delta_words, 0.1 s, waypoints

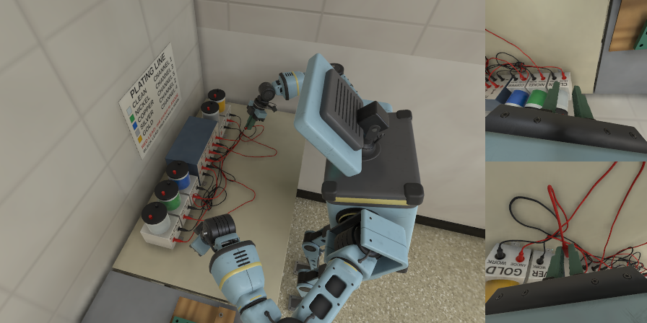R 40 1013 1083, -38 91 -18, 41 -1 -91, 11. L -129 888 403, -35 90 25, -58 0 -82, 26. Base. Camera 1109, 1 77 64, 100 -1 0

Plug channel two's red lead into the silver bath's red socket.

R left 31 down 6 near 5 cw 21 close 11 L right 0 tipaway 0 B500500500
